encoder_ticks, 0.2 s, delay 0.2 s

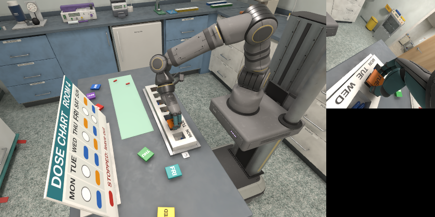R joints -34 23 -48 105 56 79 -124, 436 65 57, 0 2 -100, 0 100 2, 35, tips 13 15 104, 18 62 105, 3 62 105. Torso joints 496. Base. Camera 607 486 536, -22 -71 -67, -95 31 -2
1661,2314,1504,3240,2680,2944,633,35,13,15,104,18,62,105,3,62,105,496,0,0,2048

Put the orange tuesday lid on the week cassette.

1665,2317,1513,3264,2693,2916,596,20,15,35,100,18,48,102,3,55,104,496,0,0,2048
